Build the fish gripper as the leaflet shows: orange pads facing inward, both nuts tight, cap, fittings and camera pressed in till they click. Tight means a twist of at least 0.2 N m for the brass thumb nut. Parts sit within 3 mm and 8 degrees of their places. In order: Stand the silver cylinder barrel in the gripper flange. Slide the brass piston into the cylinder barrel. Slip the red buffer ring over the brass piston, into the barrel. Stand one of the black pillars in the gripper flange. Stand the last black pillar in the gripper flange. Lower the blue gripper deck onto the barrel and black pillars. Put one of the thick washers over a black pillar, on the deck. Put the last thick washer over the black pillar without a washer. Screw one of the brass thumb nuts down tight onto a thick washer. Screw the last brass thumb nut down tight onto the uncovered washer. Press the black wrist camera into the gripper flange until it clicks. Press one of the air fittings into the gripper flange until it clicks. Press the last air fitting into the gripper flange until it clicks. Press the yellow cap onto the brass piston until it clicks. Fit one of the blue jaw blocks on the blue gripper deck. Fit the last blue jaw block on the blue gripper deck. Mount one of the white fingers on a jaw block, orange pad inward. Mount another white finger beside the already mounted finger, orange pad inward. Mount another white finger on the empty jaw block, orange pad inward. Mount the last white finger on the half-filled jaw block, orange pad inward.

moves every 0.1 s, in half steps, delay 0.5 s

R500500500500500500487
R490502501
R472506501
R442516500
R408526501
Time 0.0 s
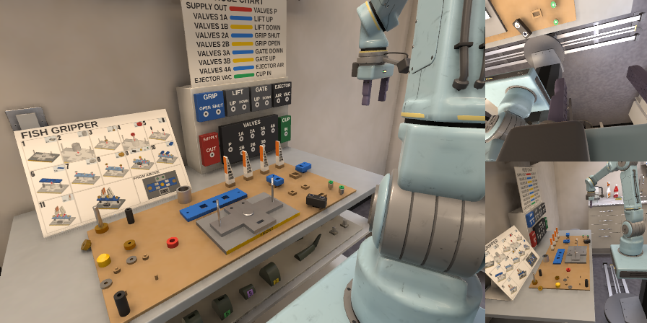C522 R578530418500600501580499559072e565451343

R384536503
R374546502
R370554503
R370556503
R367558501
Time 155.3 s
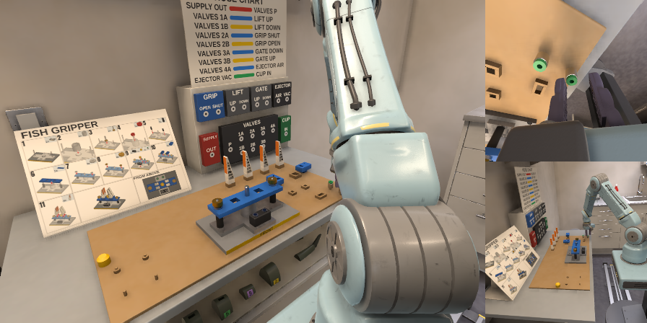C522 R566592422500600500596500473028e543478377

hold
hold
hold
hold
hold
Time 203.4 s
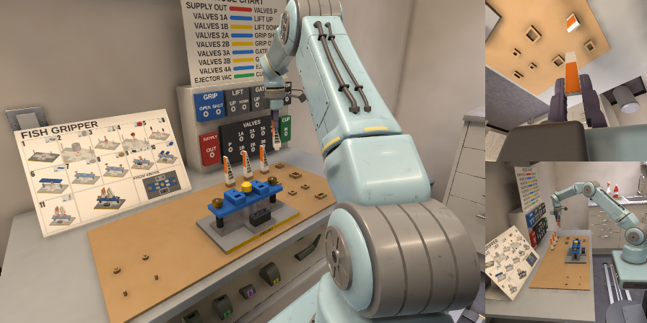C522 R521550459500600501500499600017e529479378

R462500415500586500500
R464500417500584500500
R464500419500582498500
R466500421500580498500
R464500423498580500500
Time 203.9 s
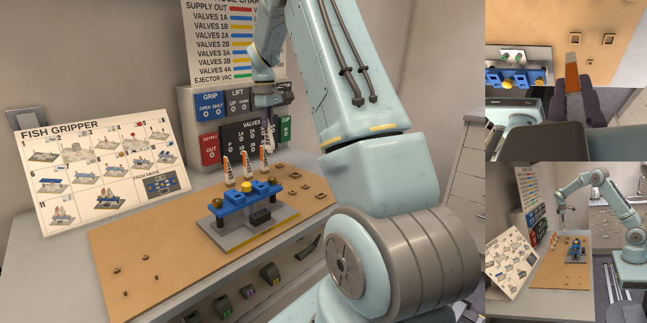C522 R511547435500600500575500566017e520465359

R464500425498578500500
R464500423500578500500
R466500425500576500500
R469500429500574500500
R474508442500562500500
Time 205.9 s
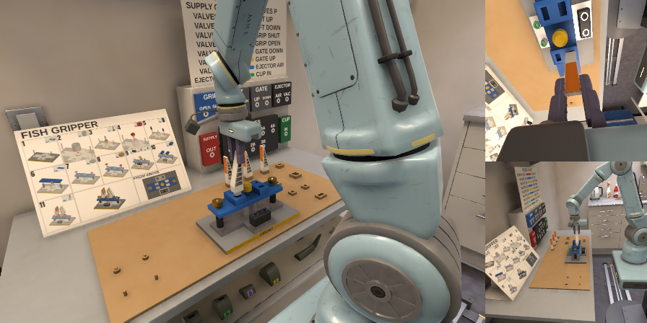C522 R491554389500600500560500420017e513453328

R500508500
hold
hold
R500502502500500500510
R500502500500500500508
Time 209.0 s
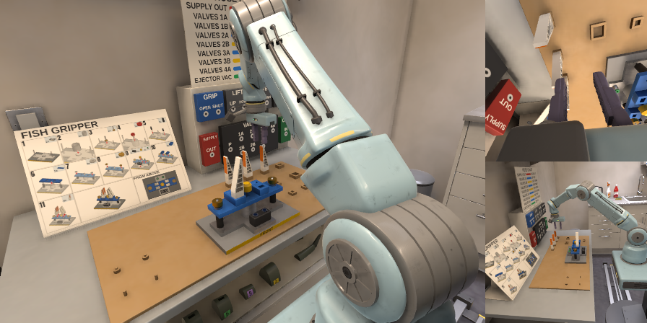C522 R508564461500600500560500420033e509491384

hold
hold
R498510498
R498524498
R500540500
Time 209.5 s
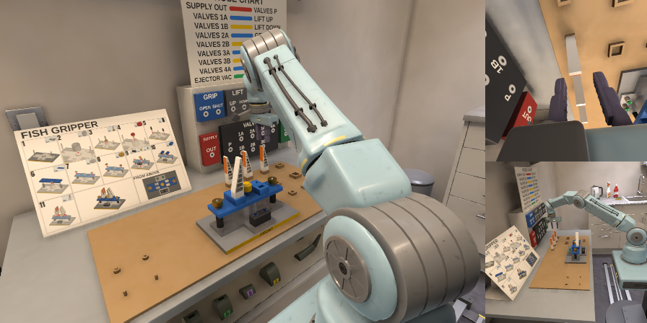C522 R510566470500600500560500420033e512500391

R502548500
R502538498
R504522496
R502508496
hold
hold
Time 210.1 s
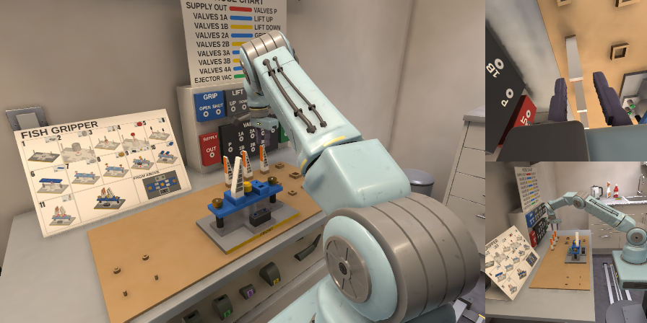C522 R510572470500600500560500420033e511502392

hold
R500500500500500500479
hold
hold
hold
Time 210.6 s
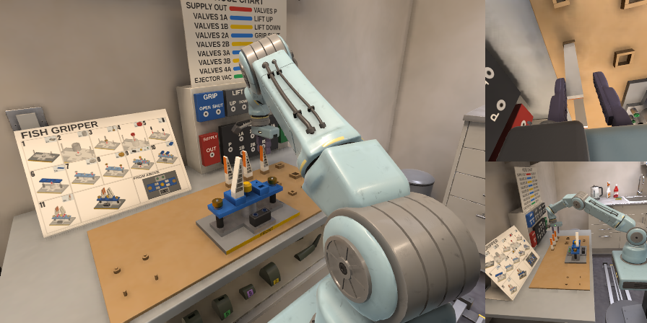C522 R510577469500600500560500420033e511502392

hold
hold
hold
R500500500500500500490
hold
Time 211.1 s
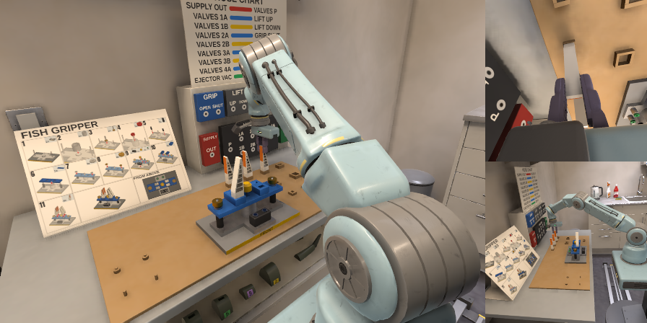C522 R510577469500600500560500420017e511502392

hold
R500498500
R500482500
R500462498500498500500
R497434486498484500500
R491412471498464500500
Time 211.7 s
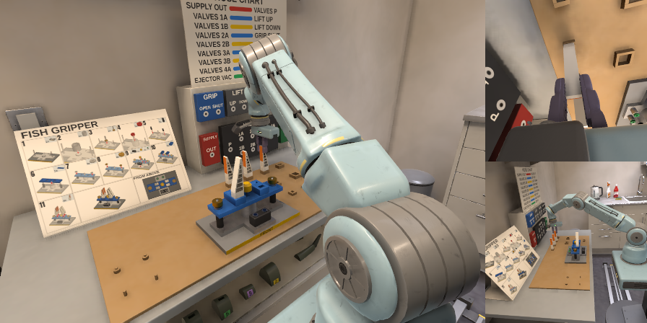C522 R510577469500600500560500420017e511502392

R484402443500434500500
R478410424500412500500
R473436412498400498500
R473468412498398498500
R473488412498396500500
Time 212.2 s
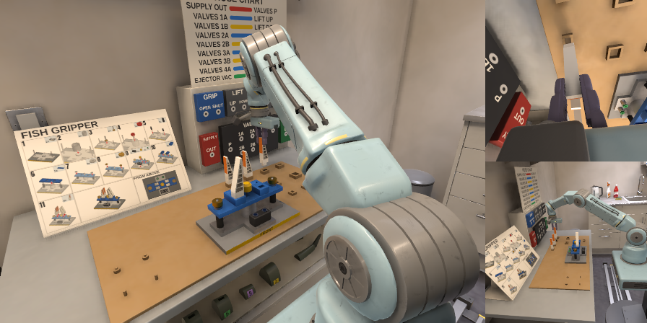C522 R509563466500600500570500429017e512494387

R475494410496396500500
R475498410496396500500
R475500410498396500500
R475498410498396502500
R473498412498396502500
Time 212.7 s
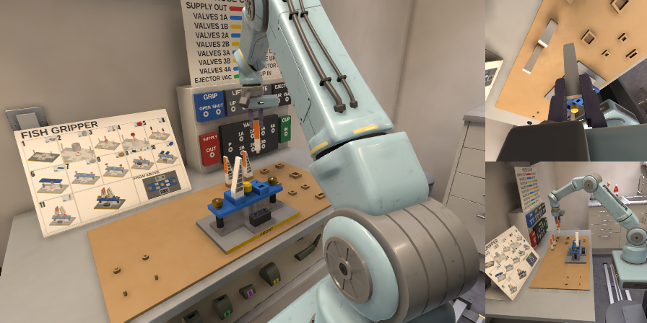C522 R503549443500600500599500514017e516472367

R473500410498396502500
R475498410498396502500
R475498412498398502500
R475500414496400500500
R479500430498418500500
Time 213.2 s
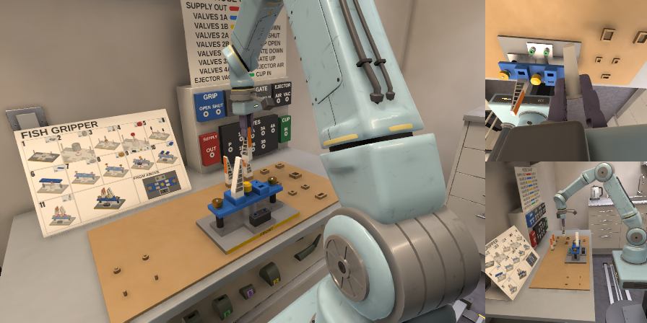C522 R496549418501600499542500591017e522461352

R485504451498442502500
R493510473498468502500
R497516492
R498518500500498500500
R500514500
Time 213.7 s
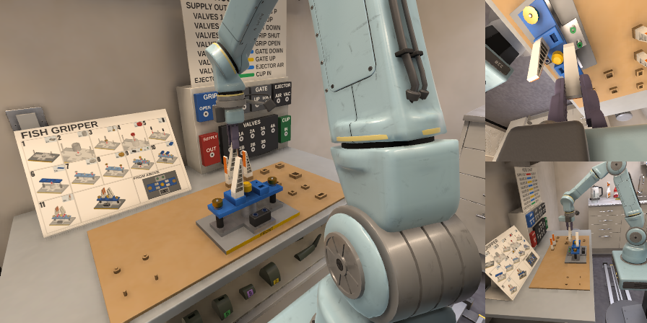C522 R490549395502600499453502588017e526454338

R500506500
hold
hold
R500502500
R502506498
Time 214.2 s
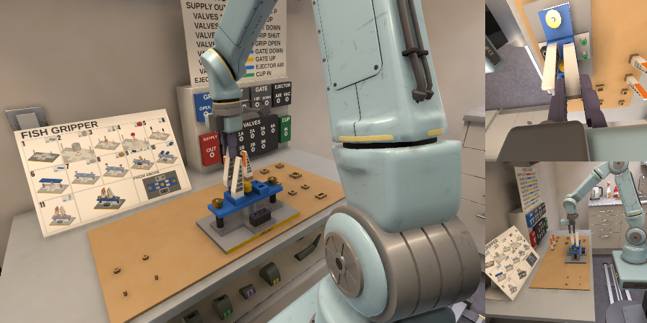C522 R489552392501600498440502580017e526454338

R504510498
R502510500
R500510500
R500512500
R500512500
R500510500
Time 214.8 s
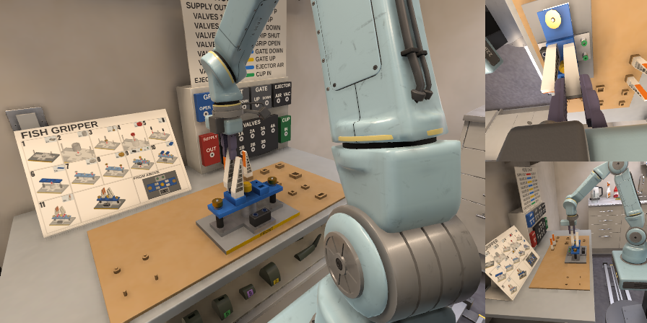C522 R489553391501600499440502580017e525454339

R500508500
R500500500
hold
hold
hold
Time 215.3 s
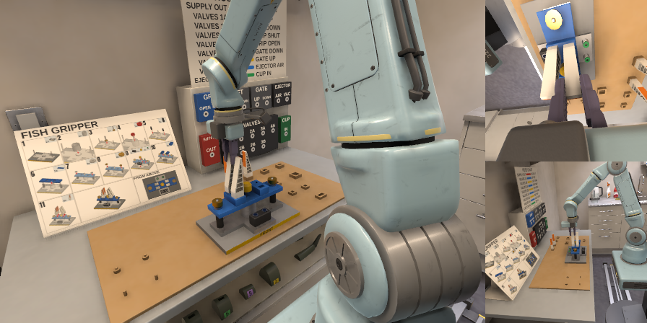C522 R489556391501600498440502580017e525455340

hold
hold
R500500502500500500510
R500500502500500500508
hold
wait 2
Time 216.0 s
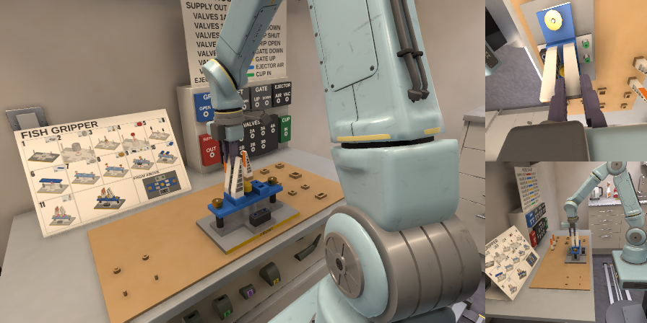C522 R489557391501600499440502580017e525455340

hold
R500482498
R500464498
R500462500
R501472506500500500508
R503486528
R507498552
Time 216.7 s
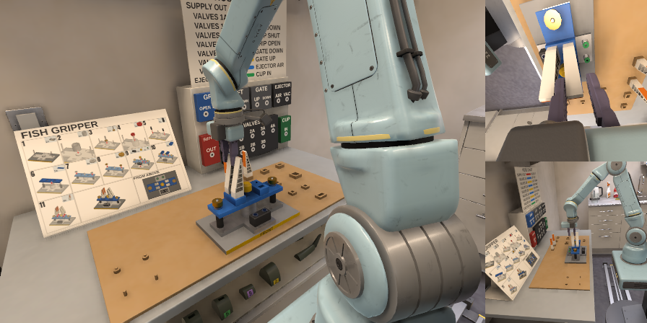C522 R489557391501600499440502580025e525455341

R512512583
R519522609
R520534623
R520540625502500502500
R520546625
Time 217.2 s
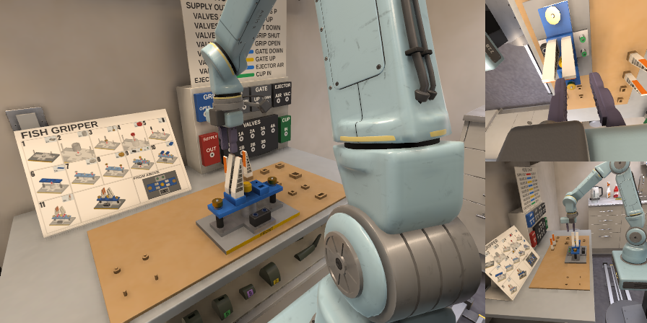C522 R489549395501600499440502580033e526455340

R518550623
R518546617
R516534603
R511522573
R504514544502498500500
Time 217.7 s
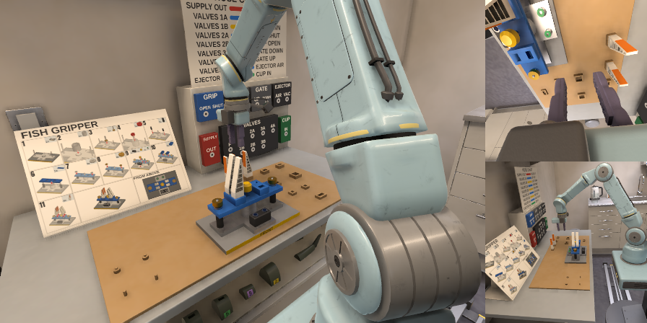C522 R494556426501600499441501580033e525469366

R502506518
hold
hold
hold
R498510500
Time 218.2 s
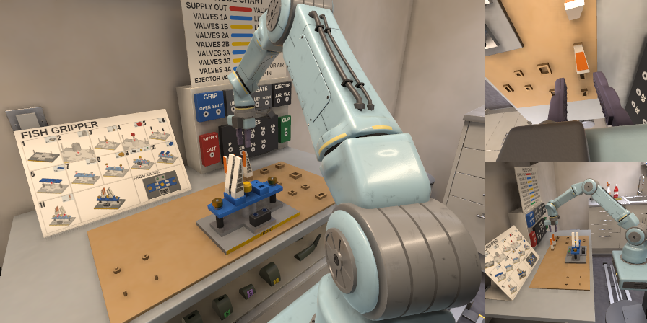C522 R498566452500600499441501580033e524485383

R498522500
R500538500
R500546500
R498538502
R496524504
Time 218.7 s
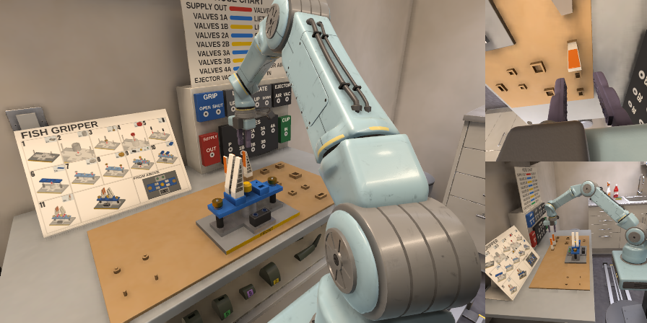C522 R498567453500600500440501580033e524486384

hold
hold
hold
R500500500
R500500500500500500479
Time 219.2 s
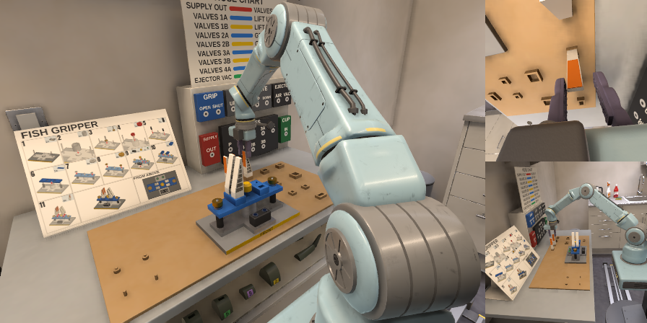C522 R498576454500600500440501580033e524490387

hold
R500500500
hold
hold
hold
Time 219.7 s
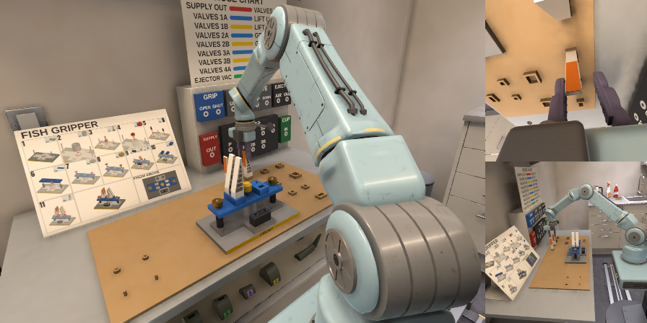C522 R498577454500600500440501580030e524490387

hold
R500500500500500500490
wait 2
R500498500
R500484500
R502462496
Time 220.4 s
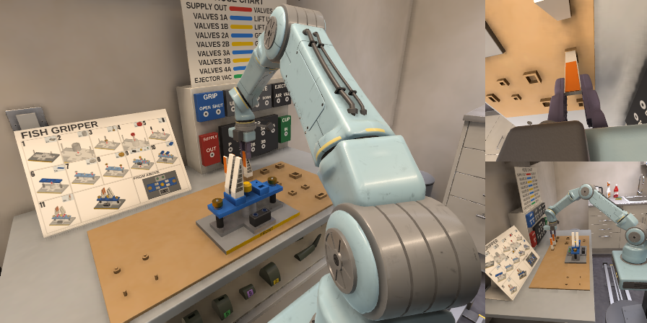C522 R497577454500600500440500580017e524490387

R502434480
R506412459
R509408429
R513424404
R515452390
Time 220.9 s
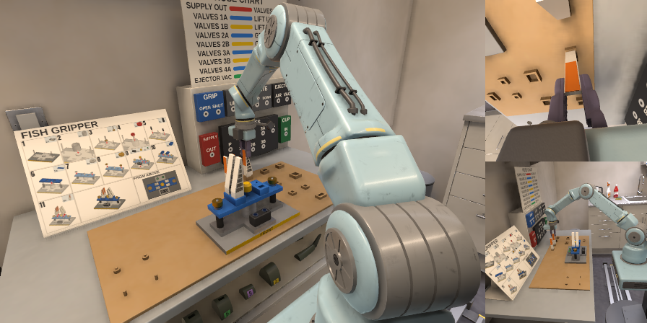C522 R498573454500600500440500580017e524488385

R515478384
R515494384
R517498382
R517500384
R514500394
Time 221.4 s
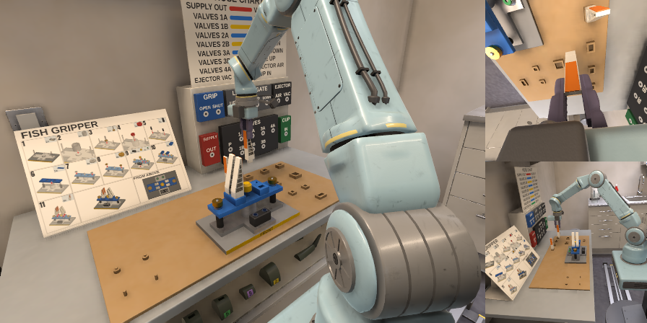C522 R500553433500600500440500580017e528468365

R510502417
R507504445500502502500
R503506474
hold
hold
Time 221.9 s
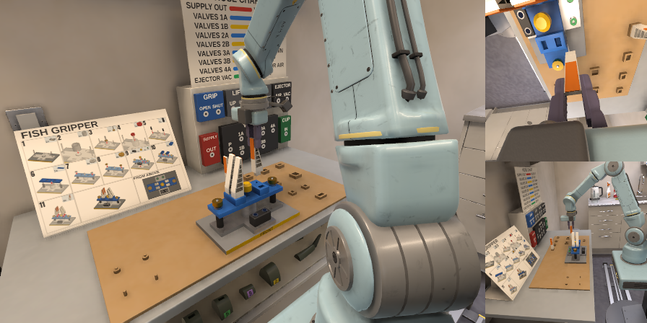C522 R505552402501600500440500580017e531455341

hold
hold
R500502500
R502504498
R502506498
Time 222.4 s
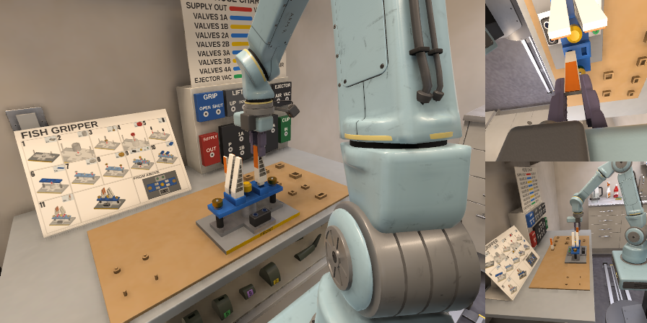C522 R506553394500600500440500580017e532453335

R502508498
R500510500
R500510500
R500512500
R500512500500502500500
R500508500
hold
